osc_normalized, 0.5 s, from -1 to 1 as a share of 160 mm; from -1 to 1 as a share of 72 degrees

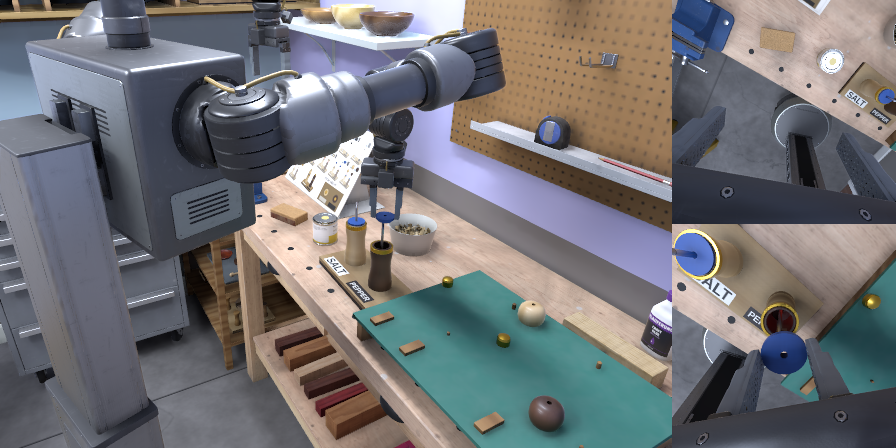R 511 -147 226, 0 0 -100, 55 -84 0, 42. L 555 290 468, 0 0 -100, 0 -100 0, 110. Base. Camera -319 -783 725, 65 61 -45, 69 -72 1

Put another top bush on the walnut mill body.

[0.012, 0.032, -0.017, -0.002, 0.001, 0.028, 0.41, 0.000, 0.000, 0.000, 0.000, 0.000, 0.000, -1.00, 0.000, 0.000, 0.000]
